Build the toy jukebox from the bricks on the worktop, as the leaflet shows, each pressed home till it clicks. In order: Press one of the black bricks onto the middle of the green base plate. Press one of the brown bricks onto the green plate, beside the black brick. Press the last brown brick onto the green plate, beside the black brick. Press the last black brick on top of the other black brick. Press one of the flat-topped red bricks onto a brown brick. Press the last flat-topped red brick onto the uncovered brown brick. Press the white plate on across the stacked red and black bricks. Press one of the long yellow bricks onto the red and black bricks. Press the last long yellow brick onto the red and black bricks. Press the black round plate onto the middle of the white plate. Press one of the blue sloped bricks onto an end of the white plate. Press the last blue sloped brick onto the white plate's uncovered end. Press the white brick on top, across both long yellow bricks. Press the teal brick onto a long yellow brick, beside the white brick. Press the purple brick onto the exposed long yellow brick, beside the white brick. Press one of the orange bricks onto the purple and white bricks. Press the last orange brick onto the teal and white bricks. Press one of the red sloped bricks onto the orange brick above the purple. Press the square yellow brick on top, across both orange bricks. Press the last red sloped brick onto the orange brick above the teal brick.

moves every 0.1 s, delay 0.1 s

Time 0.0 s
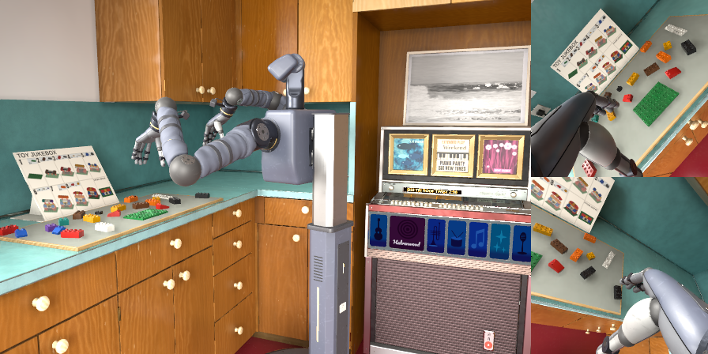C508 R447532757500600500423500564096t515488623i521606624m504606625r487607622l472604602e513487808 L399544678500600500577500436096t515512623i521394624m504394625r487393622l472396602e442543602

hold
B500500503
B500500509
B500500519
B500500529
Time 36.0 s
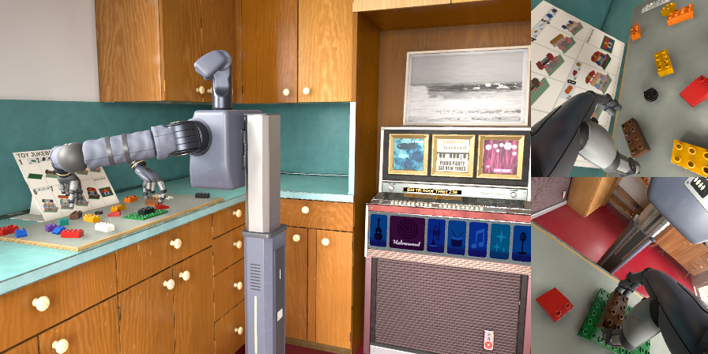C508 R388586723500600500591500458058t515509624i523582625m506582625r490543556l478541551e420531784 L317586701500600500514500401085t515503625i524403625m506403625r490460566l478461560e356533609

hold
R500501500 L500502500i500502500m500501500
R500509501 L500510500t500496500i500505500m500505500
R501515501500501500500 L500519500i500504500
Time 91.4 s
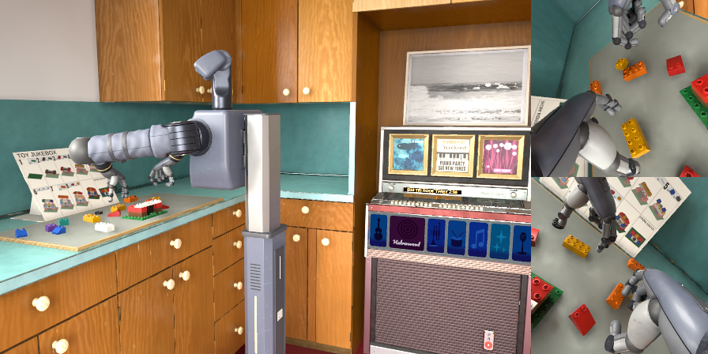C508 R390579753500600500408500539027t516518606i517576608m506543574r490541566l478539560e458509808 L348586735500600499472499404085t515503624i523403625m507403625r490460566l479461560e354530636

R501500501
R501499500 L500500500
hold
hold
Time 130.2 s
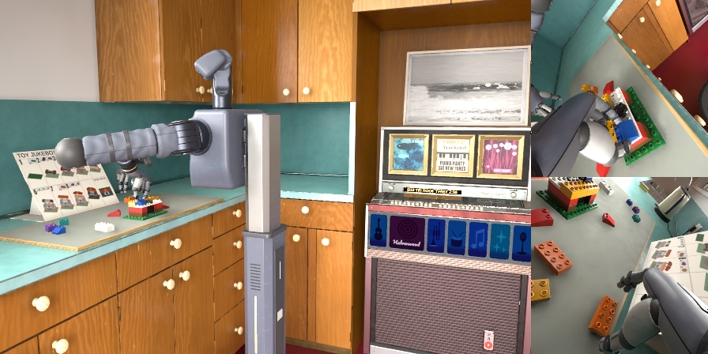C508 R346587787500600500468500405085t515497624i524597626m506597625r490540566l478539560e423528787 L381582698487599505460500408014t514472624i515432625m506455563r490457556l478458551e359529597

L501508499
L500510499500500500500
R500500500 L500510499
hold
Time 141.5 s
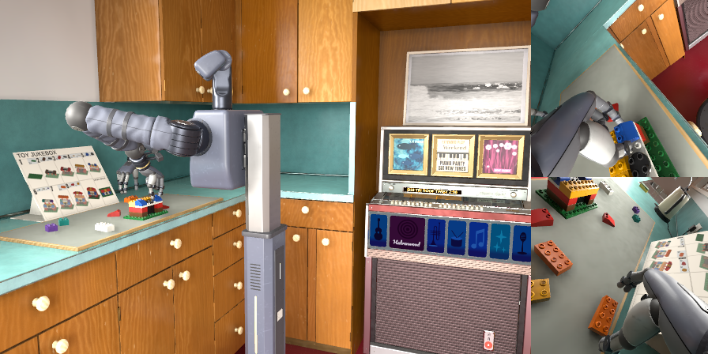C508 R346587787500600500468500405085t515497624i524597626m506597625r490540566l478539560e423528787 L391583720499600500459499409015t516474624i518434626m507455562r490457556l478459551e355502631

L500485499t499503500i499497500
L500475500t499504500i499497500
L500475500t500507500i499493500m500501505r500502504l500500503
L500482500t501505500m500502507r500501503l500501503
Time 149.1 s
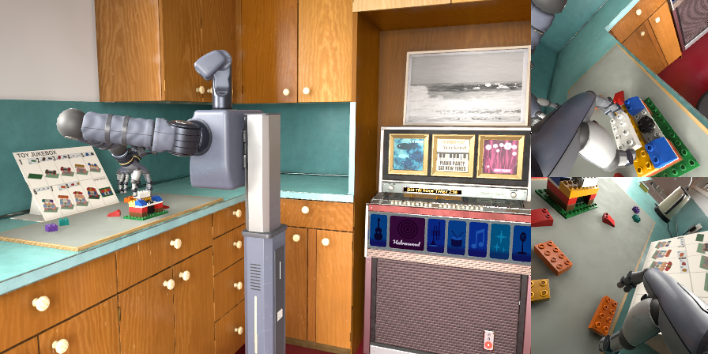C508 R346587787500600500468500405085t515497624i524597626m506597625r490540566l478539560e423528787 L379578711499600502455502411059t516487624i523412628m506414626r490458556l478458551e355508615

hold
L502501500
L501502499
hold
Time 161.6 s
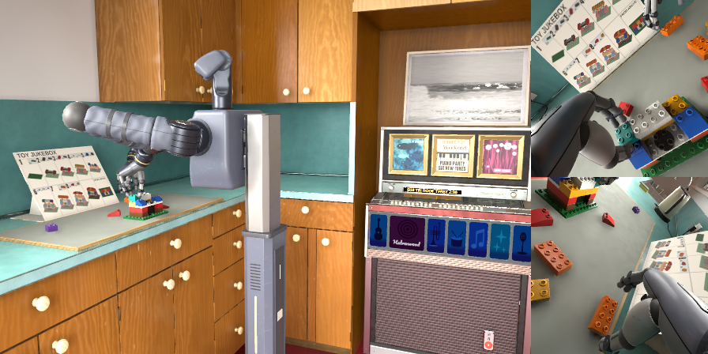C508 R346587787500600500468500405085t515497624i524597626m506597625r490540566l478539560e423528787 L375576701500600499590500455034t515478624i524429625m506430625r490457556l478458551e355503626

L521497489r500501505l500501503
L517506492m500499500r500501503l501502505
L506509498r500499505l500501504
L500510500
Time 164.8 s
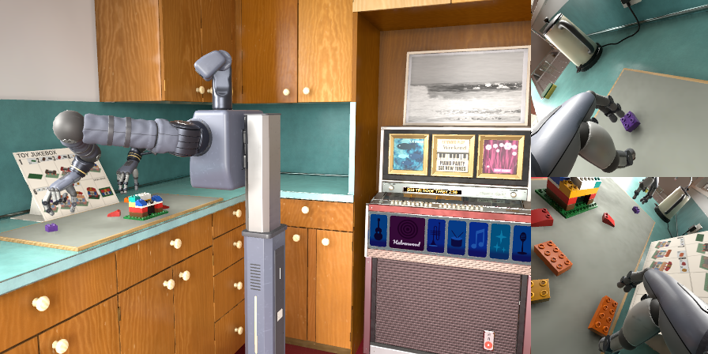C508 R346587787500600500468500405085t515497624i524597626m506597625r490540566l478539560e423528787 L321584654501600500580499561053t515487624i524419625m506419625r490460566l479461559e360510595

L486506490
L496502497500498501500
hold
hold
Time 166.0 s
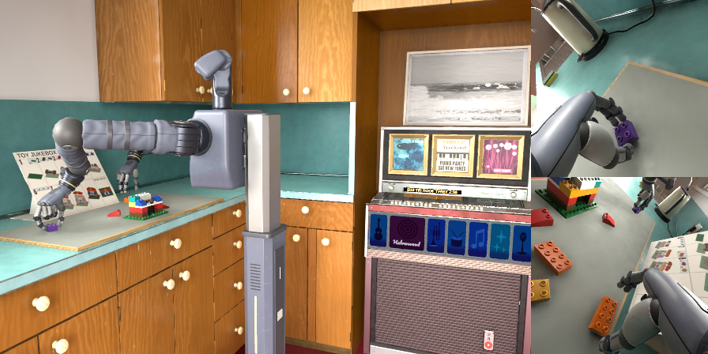C508 R346587787500600500468500405085t515497624i524597626m506597625r490540566l478539560e423528787 L316595650500600500573500569035t515479624i524429625m506428625r490460566l479461559e359515598

Lt500497500i500505500
L500498500t500497500i500505500m500505500
L500493500t500501500i500501500m500505500
L500488500t500497499i500502499m500501499
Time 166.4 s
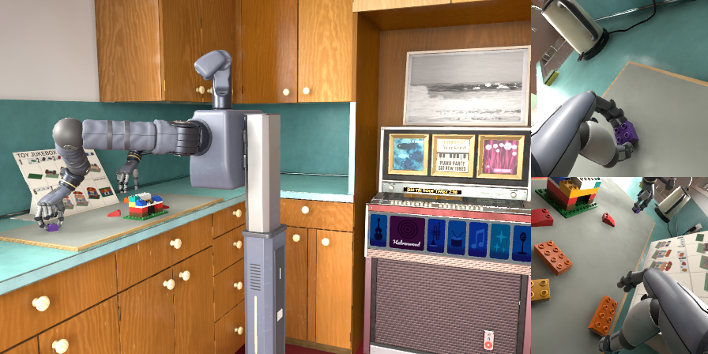C508 R346587787500600500468500405085t515497624i524597626m506597625r490540566l478539560e423528787 L316595650500600500572500569029t515478624i524434626m506433625r490460566l479461559e359515598

L500481500t501486497i499506498m500504498r500500498l500500498
L502476502500501500500t502477494i499510497m500507496r500500497
L510476510500505500500t502475493i498512497m500510496l500500497
L520479521500510500500m500511496r500500497e500487504
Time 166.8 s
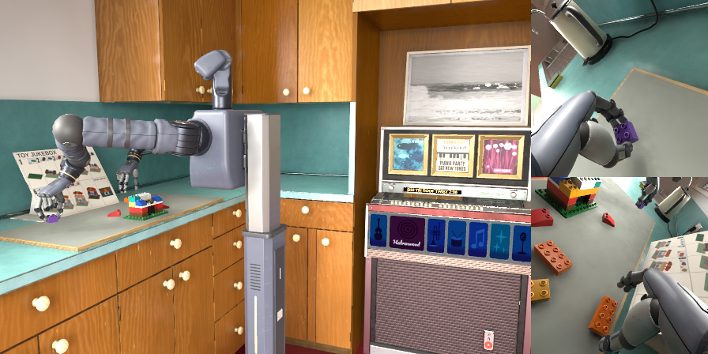C508 R346587787500600500468500405085t515497624i524597626m506597625r490540566l478539560e423528787 L317587651500600500573500568027t515476624i524434625m506434625r490460564l479461558e359512596

L532481534500516500500i498513496r500500497l501500498e497487513
L542483544500520500500l501499498e495489519
L546485549500522499500r500500497l501499498e494488525
L546485549500523499500
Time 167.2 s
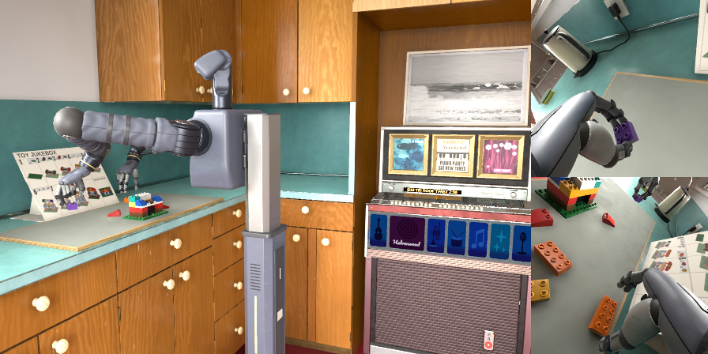C508 R346587787500600500468500405085t515497624i524597626m506597625r490540566l478539560e423528787 L331579667500600500588500548026t515476624i524435625m507434625r490460561l479460555e358507601

L545485548500523499500r500499497l500500498
L546486548500522500500e494489537
L546487548500522500500l500500498e496488542
L546489549500523499500e498489543
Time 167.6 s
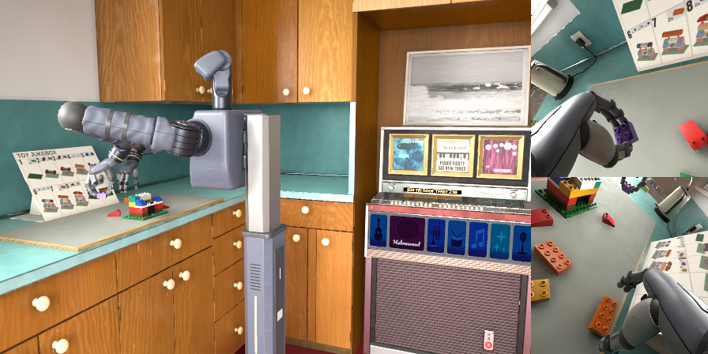C508 R346587787500600500468500405085t515497624i524597626m506597625r490540566l478539560e423528787 L351572688499600499599501516026t515476624i524435625m507434625r491459558l479460553e356502615

L546492549500523499500r499499499l500499499e500493544
L545495548501522499500e503495546
L545499548501522499500e506498548
L544502546501522500500r500499499l500499499e508501547
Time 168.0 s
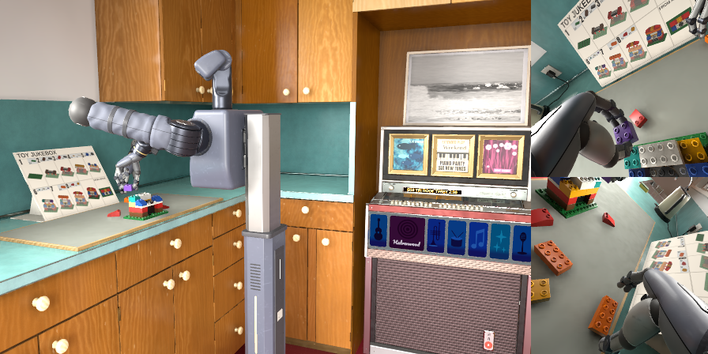C508 R346587787500600500468500405085t515497624i524597626m506597625r490540566l478539560e423528787 L370569709500600499598500482026t515476624i524435625m507434625r490458557l479459552e356499635

L537505538500518500500e507504538
L526506527500513499500e506505527
L513505514501507499500
hold
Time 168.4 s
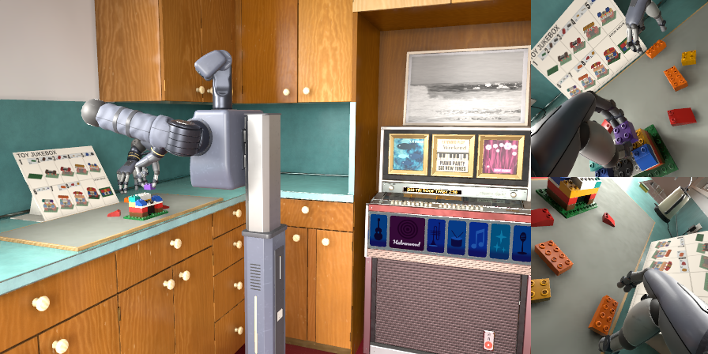C508 R346587787500600500468500405085t515497624i524597626m506597625r490540566l478539560e423528787 L385571724500600499591499459026t515476624i524435625m507434625r490458556l478458551e359500652

hold
hold
hold
hold
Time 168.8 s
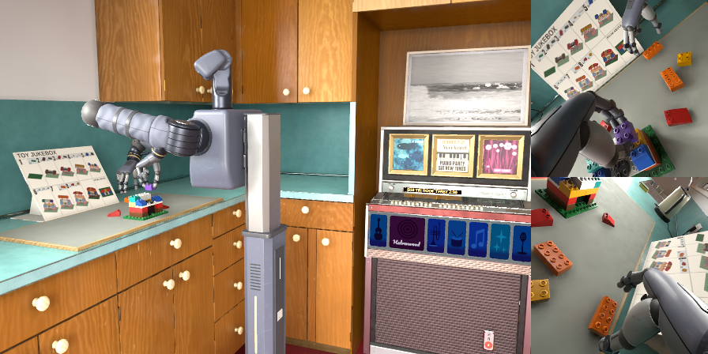C508 R346587787500600500468500405085t515497624i524597626m506597625r490540566l478539560e423528787 L385572724501600500591499459026t515476624i524435625m507434625r490458556l478458551e359500653

R501509500t500501500 L499508500500498500500
R501518500t500508501i500497500m500496500r500500499l501500499 L498515499501497500500
R500520500t500503500m500497500l501500500 L498515498
R499515500t500506500m500497500l500500499 L499509497
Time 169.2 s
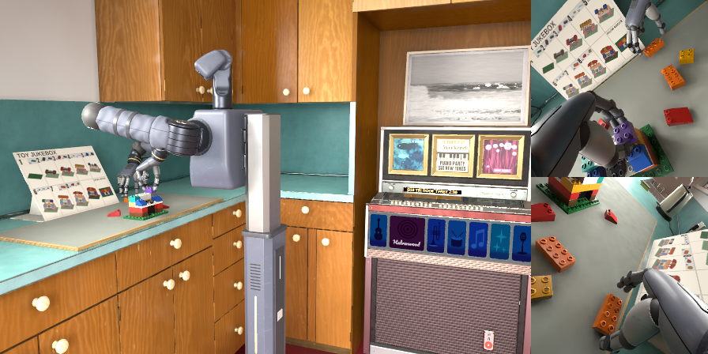C508 R346592787500600500468500405079t515500625i523595626m506595625r490540566l479539560e423530787 L384576724501600501592500461026t515476624i524435625m507434625r490458556l478458551e359503654

R500509500t500514500i500493501m500493500r500500497l500500498 L500505496
R501504500t500503500i500498500m500497500r499500500l500499500 L500503497
R501502500t500496500m500499500r500500501l500500501 L501502498
R500501500m500502500
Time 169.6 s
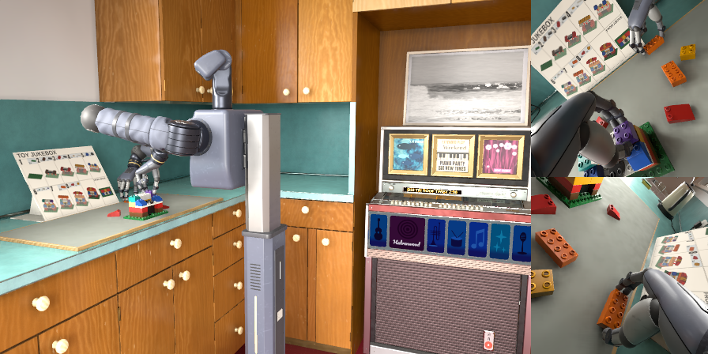C508 R346595787500600500468500405066t515509625i523590626m506590625r490540565l479539559e422532785 L384578723501600501592500461026t515476624i524435625m507434625r490458556l478458551e358504653

Rm500502500 L501502500
L501503500
hold
Lt504476493r500499500
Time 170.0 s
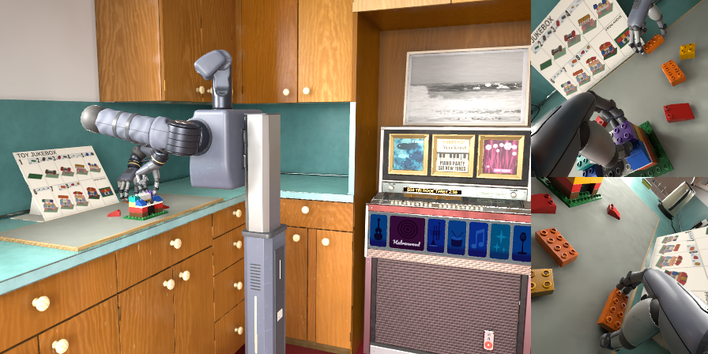C508 R346595787500600500468500405075t515501625i524592626m506592625r490540566l478539560e422533785 L384579723500600501592500461026t515475624i524435625m507434625r490458556l478458551e358505653

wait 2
L501503500
L501505500
L501507500
L501509500
L500507500
L500505500t503477493
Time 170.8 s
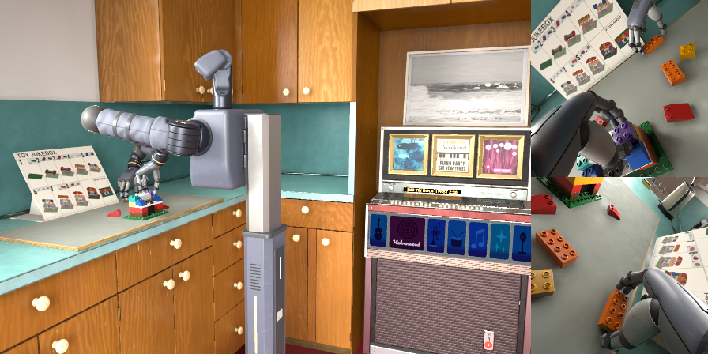C508 R346595787500600500468500405075t515501625i524592626m506592625r490540566l478539560e422532785 L384579723500600501592500461026t515475624i524435625m507434625r490457556l478458551e358505653

hold
hold
hold
Rt500503500i500496500m500495500 L500504499t501488497i499506498m500505498
L500503500t500501500i500501500m500501500
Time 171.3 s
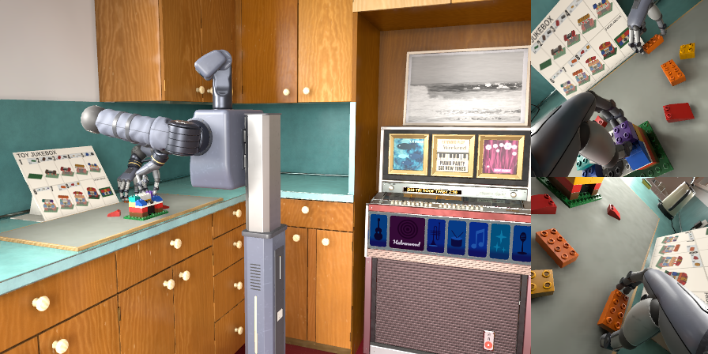C508 R346595787500600500468500405075t515501625i524592626m506592625r490540566l478539560e422533785 L384579723501600501592500461026t515475624i524435625m507434625r490457556l478458551e358505653

Ri500496500m500495500 L500502500t500502500i500499500m500499500
Rt500503500i500496500m500495500 L501499499t500503500i500497500m500497500
R500500500i500496500m500495500 L501490499t500503500i500496500m500496500e502490499
Rt500503500i500496500m500495500 L503481499t500505500i500493500m500494500r500501502l500501501
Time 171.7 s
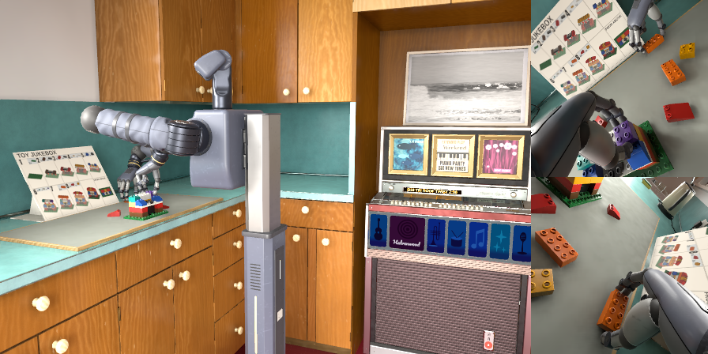C508 R346595787500600500468500405066t515505625i523586626m506585625r490540566l478539560e422533785 L384578722501600500592499461032t515478624i524432625m507431625r490457556l478458551e358505653

Rt500503500i500495500m500495500 L513485495t500503500r500500504l501503503
Rm500495500 L523497491499500500500r500501505l500501504
R500496500t500498500i500495500m501500500 L518506493t500500501i500499500r500503505l500501503
R500490500t500513500i500495500m500495499r500500499l501500499 L507509498r500503504l500499504
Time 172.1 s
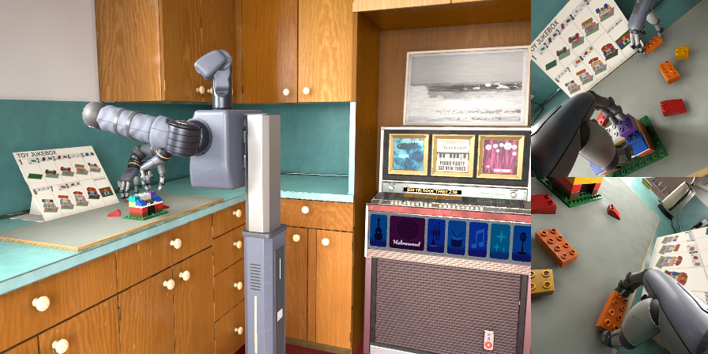C508 R346595787500600500468500405061t515505625i523582626m506581626r490540566l478539560e422533785 L391574720501600500592499461041t514481624i524426625m507426625r490458560l478460554e359502655

R500480500t501528497i499489499m500488497r500500497l501500497 L500510500r500502503l501501504
R500474500t503541492i499484497m499482495 L500510499r500500502l501501504
R500482500t503538492i499483497r500500497 L500511499r500500502
R500494500t503538491i498480496m499479494r500500497l501500498 L500512499
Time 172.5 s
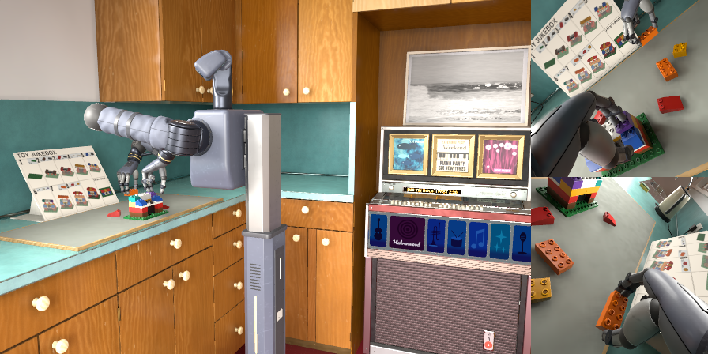C508 R346586787500600500468500405057t515509625i524581625m506581625r490540563l479539557e423529787 L391576720499600501592501461039t514481625i524427625m507426624r490460564l479461559e359503656

Rt503538492l501500498 L500512499i500498501m499499502r500500502
R498501501r500500497l500500498 L500511499498500498500i500497501
Rm500480495r500500497l500500498 L500504499i500496501m500498503e501497500
L500497498i500495501m500497503e501494498
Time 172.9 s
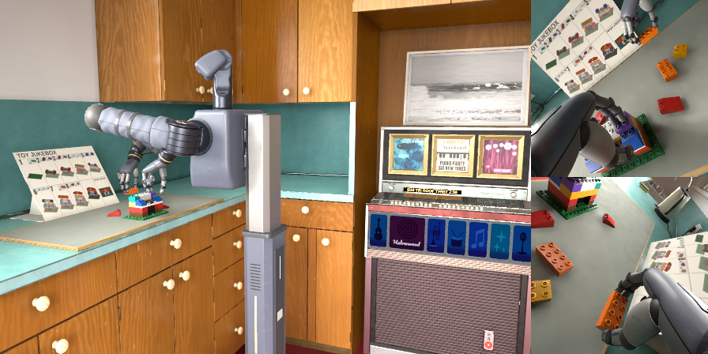C508 R346586787500600500468500405057t515508625i523581625m506580625r490540560l479539555e424528788 L391577720498600501592502461039t514481625i523428625m506427624r490460566l479461559e360504657

Ri499481497r500501497l500501498 L500497499
hold
Li500499500
Rr499501499l500501498
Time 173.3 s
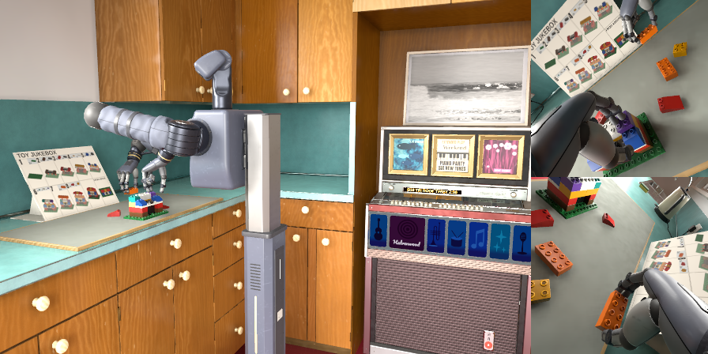C508 R346586787500600500468500405057t515508625i523581625m507580625r490541557l479540553e424528788 L391576720500600500592500461042t514481625i523424626m506425626r490460566l479461559e360502656

R501500499t502537492i499482497m499482495 L500499500t501503500i500497500m500497500
R505496489t502534494i499484498m499483496r500501499 L500494500t501506500i500494500m500493499
R512492477500501500500t502532495i499485498m499484496r500502499 L498489498
R519488465t501530495m500485496l500501500e533488527 L491488492500502500500m500497499
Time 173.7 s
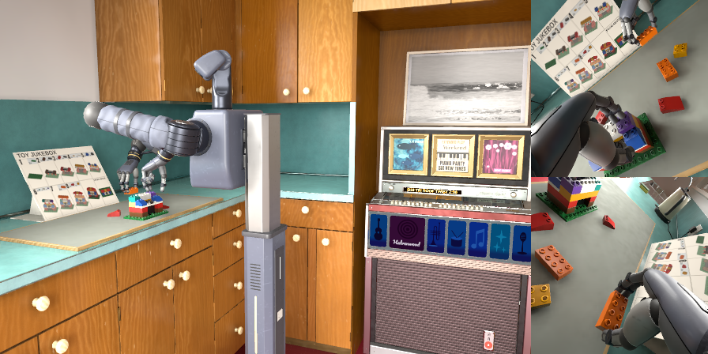C508 R347585784500600500468500405057t515508625i524581625m506580625r490542556l478541551e426528790 L391574720501600500592499461049t515485625i523420626m506420626r490460566l479461559e360501656

R524486457500501500500t501529496i499486499 L482490484500504500500i500499500
R526483451500502500500t501528496m500486497 L469494472500506500500
R526482447t501527496i499487498 L455497461500508500500i500501500e490498426
R527481445500501500500i499487498e517484510 L447500455500509500500e496502414
